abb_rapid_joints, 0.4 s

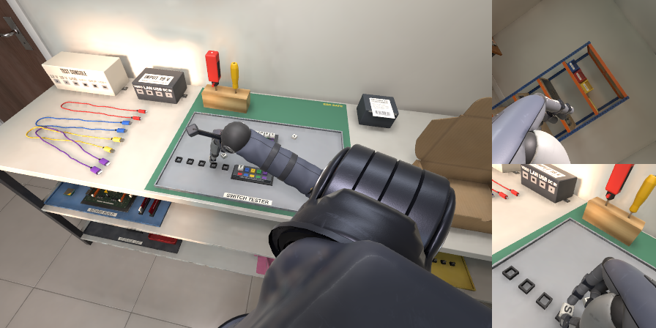R joints -4 37 3 116 14 -75 68, 492 -392 913, 25 22 -94, 65 -76 0, 4, tips 15 32 125, 16 59 125, 6 44 69, -9 41 61, -21 40 55. L joints 45 22 -9 129 -15 -83 116, 580 296 1396, 96 -24 13, -24 -97 -3, 96, tips 15 12 123, 21 -106 124, 4 -106 125, -13 -107 122, -28 -104 102. Torso joints 773. Base. Head -52 50. Camera 97 -61 1480, 39 -50 -77, -79 -61 0
T_ROB_R: MoveAbsJ [-4.5,36.6,3.4,116.3,14.1,-75.4,68.5], vmax, fine, tool0;
T_ROB_R: g_MoveTo 4.2;
T_ROB_R: Set_thumb [15.3,32.5,124.5];
T_ROB_R: Set_index [15.7,59.5,125.3];
T_ROB_R: Set_middle [6.5,43.9,68.5];
T_ROB_R: Set_ring [-9.5,40.8,61.4];
T_ROB_R: Set_little [-20.9,40.3,55.4];
T_ROB_L: MoveAbsJ [44.8,22.1,-8.8,129.3,-15.4,-83.0,115.9], vmax, fine, tool0;
T_ROB_L: g_MoveTo 96.0;
T_ROB_L: Set_thumb [15.0,12.0,123.1];
T_ROB_L: Set_index [21.1,-105.6,124.2];
T_ROB_L: Set_middle [4.0,-106.2,125.3];
T_ROB_L: Set_ring [-12.6,-106.9,121.5];
T_ROB_L: Set_little [-28.2,-104.4,102.2];
Set_torso [773.1];
Set_base [0.0,0.0,0.0];
Set_head [-52.1,50.4];

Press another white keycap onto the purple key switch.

T_ROB_R: MoveAbsJ [-13.6,47.9,12.1,109.8,38.0,-58.9,48.8], vmax, fine, tool0;
T_ROB_R: g_MoveTo 0.0;
T_ROB_R: Set_thumb [15.4,36.8,123.5];
T_ROB_R: Set_index [16.0,55.5,123.9];
T_ROB_R: Set_middle [6.4,43.7,68.9];
T_ROB_R: Set_ring [-9.5,41.0,61.2];
T_ROB_R: Set_little [-20.6,40.3,55.3];
T_ROB_L: MoveAbsJ [44.8,22.1,-8.9,129.2,-15.4,-83.0,115.9], vmax, fine, tool0;
Set_base [0.1,0.0,0.0];
